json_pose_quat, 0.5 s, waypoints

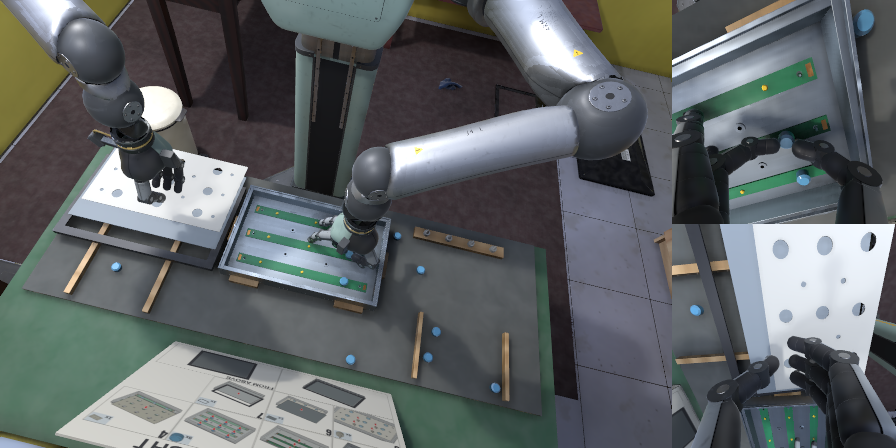R 450 -242 947, 1 0 -100, -100 0 -1, 10, tips 0 -15 145, 23 13 146, 0 13 146, -23 13 146. L 454 149 866, 0 0 -100, 43 90 0, 11, tips 0 17 129, 23 -91 138, 0 -12 131, -23 -84 142. Base. Camera 792 114 1608, -48 -1 -88, -21 97 11
{"right": {"position": [0.450, -0.242, 0.947], "rotation": [0.004, -0.706, 0.709, -0.001], "gripper": 0.010, "thumb": [0.000, -0.015, 0.145], "index": [0.023, 0.013, 0.146], "middle": [0.000, 0.013, 0.146], "ring": [-0.023, 0.013, 0.146]}, "left": {"position": [0.454, 0.149, 0.866], "rotation": [0.002, 0.218, 0.976, 0.000], "gripper": 0.011, "thumb": [0.000, 0.017, 0.129], "index": [0.023, -0.091, 0.138], "middle": [0.000, -0.012, 0.131], "ring": [-0.023, -0.084, 0.142]}, "base": [0.000, 0.000, 0.000]}

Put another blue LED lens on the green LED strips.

{"right": {"index": [0.023, 0.014, 0.146], "middle": [0.000, 0.014, 0.146], "ring": [-0.023, 0.014, 0.147]}, "left": {"position": [0.454, 0.149, 0.865], "rotation": [0.001, 0.218, 0.976, 0.004], "gripper": 0.026, "thumb": [0.000, 0.025, 0.129], "index": [0.023, -0.093, 0.138], "middle": [0.000, -0.021, 0.131], "ring": [-0.023, -0.089, 0.139]}}
